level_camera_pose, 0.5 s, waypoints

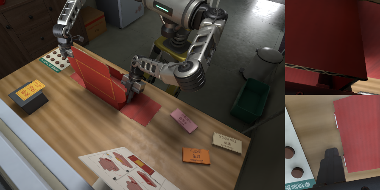R -398 658 738, 0 100 0, 81 0 -59, 0. L -69 679 490, -30 86 -40, 80 0 -59, 3. Base. Camera 699, 1 79 61, 100 -1 0
R401665435500600500581500441000 L483670373470586460580500441003 B500500500

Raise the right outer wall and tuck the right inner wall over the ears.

R402672433500600500581500441000 L482673371469585458580500441000
